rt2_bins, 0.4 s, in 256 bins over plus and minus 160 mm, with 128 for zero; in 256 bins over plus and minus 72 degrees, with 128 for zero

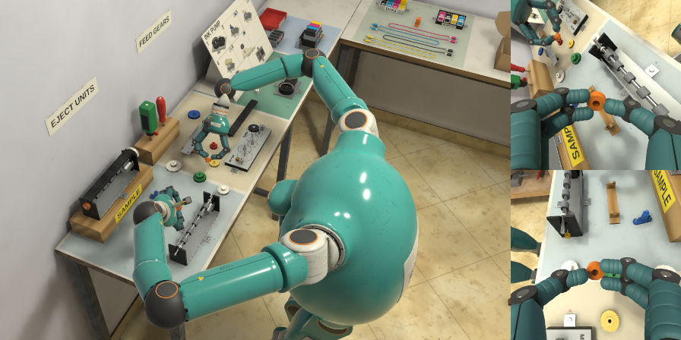R 475 -158 955, -5 64 -76, 100 2 -5, 13, tips 0 -17 130, 12 12 131, -12 13 131. L 446 95 993, 9 -72 -69, -63 49 -60, 12, tips 0 17 130, 12 -14 131, -12 -10 131. Base. Camera -80 910 2149, 24 -65 -72, -92 -39 5

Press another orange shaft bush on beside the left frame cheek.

0 97 148 115 166 128 130 255 128 126 129 128 129 128 128 128 128 108 193 116 95 170 145 255 128 128 128 128 128 128 128 128 128 128 128 128
